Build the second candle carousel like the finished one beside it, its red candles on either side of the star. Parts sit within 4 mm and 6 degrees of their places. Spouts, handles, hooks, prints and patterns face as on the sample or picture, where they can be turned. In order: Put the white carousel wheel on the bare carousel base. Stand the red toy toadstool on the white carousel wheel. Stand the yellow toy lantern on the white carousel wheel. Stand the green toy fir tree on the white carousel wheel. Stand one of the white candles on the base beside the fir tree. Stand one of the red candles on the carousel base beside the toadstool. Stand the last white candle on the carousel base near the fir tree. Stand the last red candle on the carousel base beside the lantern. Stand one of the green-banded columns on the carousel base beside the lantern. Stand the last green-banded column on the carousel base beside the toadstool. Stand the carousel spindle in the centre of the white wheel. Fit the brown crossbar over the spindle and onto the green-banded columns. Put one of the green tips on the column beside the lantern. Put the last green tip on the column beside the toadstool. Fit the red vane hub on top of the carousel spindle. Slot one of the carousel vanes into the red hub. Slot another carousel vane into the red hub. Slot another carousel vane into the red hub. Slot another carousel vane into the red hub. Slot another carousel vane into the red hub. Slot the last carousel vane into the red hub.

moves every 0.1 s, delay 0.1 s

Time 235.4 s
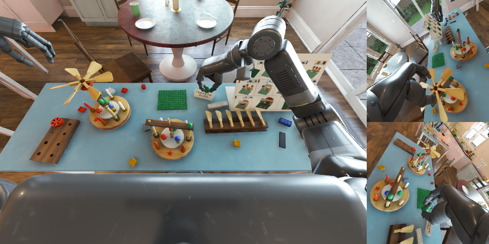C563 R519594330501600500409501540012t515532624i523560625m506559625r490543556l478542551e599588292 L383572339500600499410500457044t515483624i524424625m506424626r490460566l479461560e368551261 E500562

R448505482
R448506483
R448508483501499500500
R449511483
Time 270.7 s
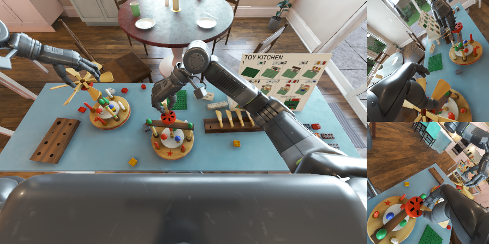C563 R483607317496600501404496473010t513533625i523558626m506559625r490543556l478542551e572593302 L405594339500600500410500457074t515498625i524408626m506408626r490460566l479461560e367559257 E500562

R504498502500511500500t500498499i499503499m500503499
R505499500500516500500t501496500i500506500m500504500r500498503l501498502
R507499500500520500500t501497500i501505499r500497504l500499502
R508499499500523500500t501499500m501502500r500498506l500499504
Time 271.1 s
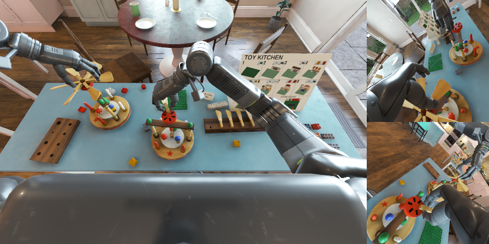C563 R484607318497600501400497491017t514530624i523563626m506563625r490542558l478541552e574594301 L405594339500600500410500457074t515498625i524408626m506408626r490460566l479461560e367558257 E500562

R508499499500525500500t501500500m501501500l500499503 L501499499
R508500498500527500500l501498504
R508499497501527500500r500500502l501499503
R508499496501527500500r500500502l501499504
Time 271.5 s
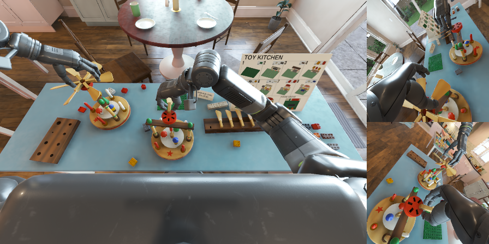C563 R487607318497600502404497528020t515530624i524564625m507565625r490540563l479539557e578596298 L405594339500600500410500457074t515498625i524408626m506408626r490460566l479461560e367559257 E500562

R508499496500526500500r500500502l500500502
R507499496500524500500r500500502
R506499496500522500500l500500501
R505499496500518500500
